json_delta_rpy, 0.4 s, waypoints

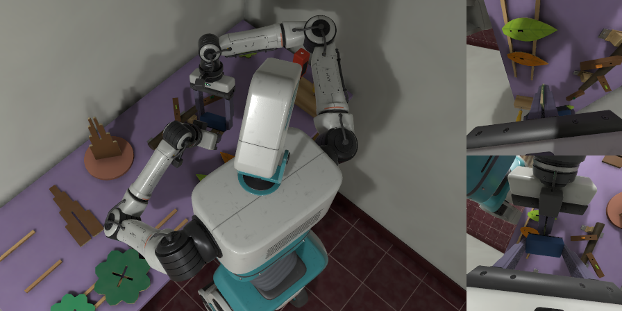R 401 -109 204, -26 13 -96, 88 44 -18, 89. L 378 -94 149, 14 -59 -79, 88 44 -17, 3. Base. Camera -269 353 1422, 38 -31 -87, -60 -80 2

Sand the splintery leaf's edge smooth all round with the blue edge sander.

{"right": {"position": {"x": 2.8, "y": -11.5, "z": -11.8}, "rotation": {"roll": 2.0, "pitch": 0.9, "yaw": -0.1}, "grip": 0.62}, "left": {"position": {"x": 1.8, "y": -2.1, "z": 2.3}, "rotation": {"roll": -1.1, "pitch": -0.3, "yaw": 0.6}, "grip": 0.00}}
